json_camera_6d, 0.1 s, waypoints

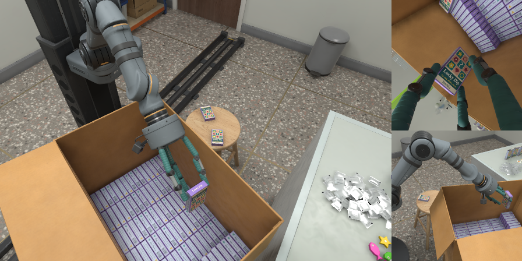R -12 154 691, 43 90 9, -46 13 88, 66. Base. Camera 1469, 5 -64 -77
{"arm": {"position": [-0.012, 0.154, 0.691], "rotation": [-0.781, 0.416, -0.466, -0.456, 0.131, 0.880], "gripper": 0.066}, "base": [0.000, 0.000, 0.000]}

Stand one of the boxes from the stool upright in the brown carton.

{"arm": {"position": [-0.022, 0.221, 0.750], "rotation": [-0.758, 0.432, -0.488, -0.488, 0.120, 0.864], "gripper": 0.064}, "base": [0.000, 0.000, 0.000]}
